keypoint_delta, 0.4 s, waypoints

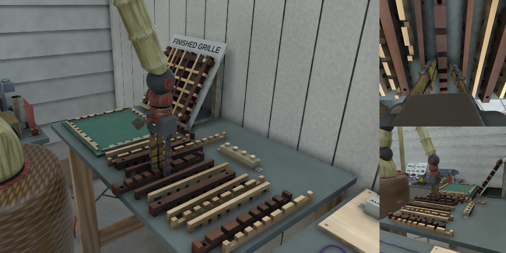R -74 505 876, 1 100 0, 66 -1 -76, 36. Base. Camera 1386, 1 39 92, 100 -2 0

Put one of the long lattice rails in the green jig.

R500500500524499473477500527 B500500500
